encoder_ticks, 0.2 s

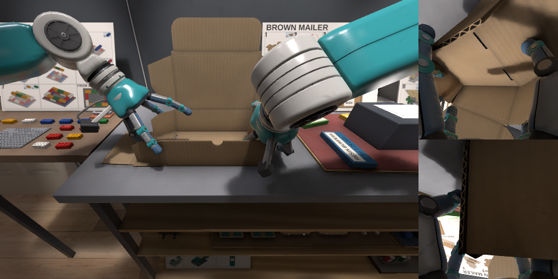R joints 76 33 -96 114 30 -98 82, 465 -140 51, 69 -26 -67, 70 48 53, 79, tips 0 -43 123, 43 0 123, 0 49 123, -43 0 123. L joints 45 41 -45 96 82 -69 -34, 467 109 51, 3 -59 -81, -13 80 -59, 118, tips 0 57 126, 78 0 120, 0 -74 123, -75 0 122. Torso joints 432. Base. Head 0 36. Camera 162 0 241, 82 0 -58, 0 -100 0
2916,2421,961,3348,2390,935,2979,79,0,-43,123,43,0,123,0,49,123,-43,0,123,2566,2515,1538,3138,2986,1263,1657,118,0,57,126,78,0,120,0,-74,123,-75,0,122,432,0,0,2048,2049,2452

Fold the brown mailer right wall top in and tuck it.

2909,2420,958,3330,2411,952,2964,57,0,-44,124,44,0,123,0,19,119,-43,0,123,2550,2510,1535,3126,2988,1272,1648,126,0,74,122,73,0,122,0,-74,123,-73,0,123,431,0,0,2048,2049,2451
